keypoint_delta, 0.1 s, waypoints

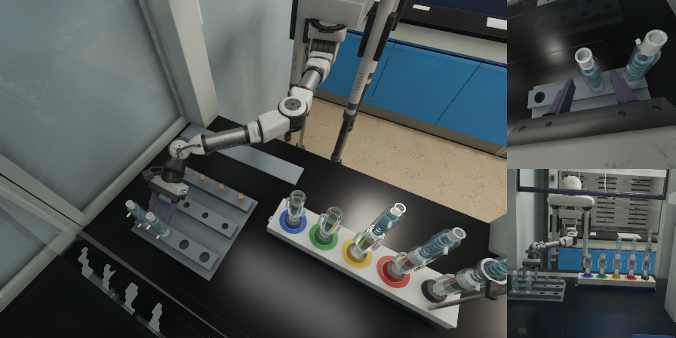R -330 727 342, -38 64 -67, -87 0 50, 59. Base. Camera 862, -4 82 57, 100 4 0

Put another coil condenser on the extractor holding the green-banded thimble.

R488522476500500500500500500 B500500500
